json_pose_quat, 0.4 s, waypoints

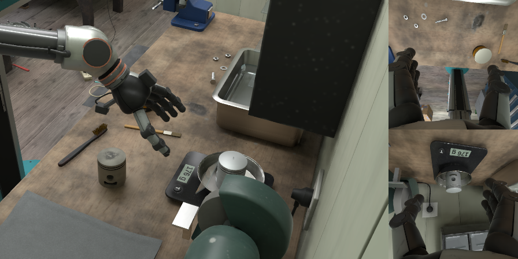R 691 -307 163, 66 17 -73, -25 97 0, 111, tips 0 -66 145, 23 64 147, 0 63 147, -23 63 147. L 582 119 287, 0 0 -100, 0 -100 0, 126, tips 0 76 145, 23 -74 147, 0 -74 147, -23 -74 147. Camera 955 -1028 763, -22 76 -61, 94 34 8
{"right": {"position": [0.691, -0.307, 0.163], "rotation": [0.365, -0.119, 0.922, 0.046], "gripper": 0.111, "thumb": [0.000, -0.066, 0.145], "index": [0.023, 0.064, 0.147], "middle": [0.000, 0.063, 0.147], "ring": [-0.023, 0.063, 0.147]}, "left": {"position": [0.582, 0.119, 0.287], "rotation": [0.000, 1.000, 0.000, 0.000], "gripper": 0.126, "thumb": [0.000, 0.076, 0.145], "index": [0.023, -0.074, 0.147], "middle": [0.000, -0.074, 0.147], "ring": [-0.023, -0.074, 0.147]}}

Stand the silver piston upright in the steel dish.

{"done": true}
